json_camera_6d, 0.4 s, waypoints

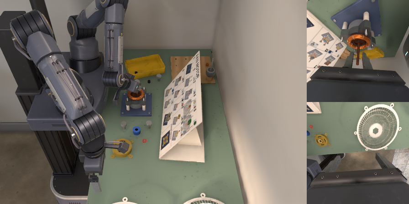R -168 219 937, 0 69 73, 0 73 -69, 110. L -83 -72 1388, 34 9 94, -86 -36 35, 26. Base. Camera 1086, 0 -69 -73
{"right": {"position": [-0.168, 0.219, 0.937], "rotation": [1.000, -0.001, -0.002, 0.000, 0.727, -0.687], "gripper": 0.110}, "left": {"position": [-0.083, -0.072, 1.388], "rotation": [-0.370, 0.928, 0.045, -0.864, -0.362, 0.350], "gripper": 0.026}, "base": [0.000, 0.000, 0.000]}

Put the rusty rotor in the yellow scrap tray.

{"right": {"position": [-0.168, 0.219, 0.937], "rotation": [1.000, -0.001, -0.002, -0.001, 0.726, -0.687], "gripper": 0.110}, "left": {"position": [-0.084, -0.072, 1.388], "rotation": [-0.370, 0.928, 0.043, -0.864, -0.361, 0.350], "gripper": 0.000}, "base": [0.000, 0.000, 0.000]}
